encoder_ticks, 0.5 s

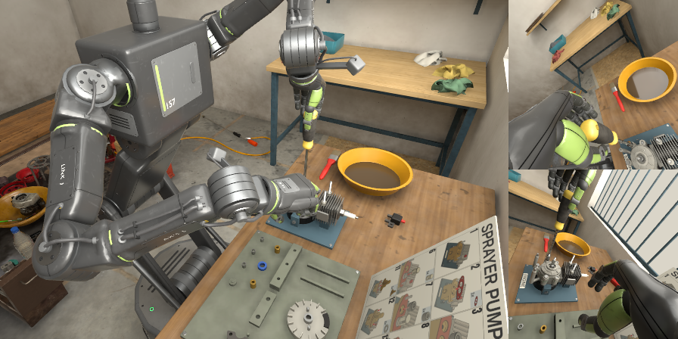R joints 44 46 -33 103 92 -69 -21, 477 -141 1012, -3 33 -94, 49 83 27, 46, tips 15 16 124, 23 77 125, 6 77 125, -10 40 66, -21 39 59. L joints 126 4 -119 88 121 -106 165, 428 74 1104, -1 0 -100, 14 -99 0, 46, tips 14 -16 125, 21 -77 125, 4 -78 126, -13 -77 122, -28 -80 109. Torso joints 451. Base. Camera 651 -596 1476, -40 70 -60, 87 48 -2
2548,2571,1674,3223,3094,1269,1812,46,15,16,124,23,77,125,6,77,125,-10,40,66,-21,39,59,3483,2091,690,3048,3421,843,3930,46,14,-16,125,21,-77,125,4,-78,126,-13,-77,122,-28,-80,109,451,0,0,2048

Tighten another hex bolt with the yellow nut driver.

2547,2571,1675,3223,3094,1269,1811,46,15,16,124,23,77,125,6,77,125,-10,40,66,-21,39,59,3480,2090,688,3042,3429,841,3944,43,15,-19,125,21,-75,125,4,-75,126,-13,-75,122,-28,-77,109,451,0,0,2048
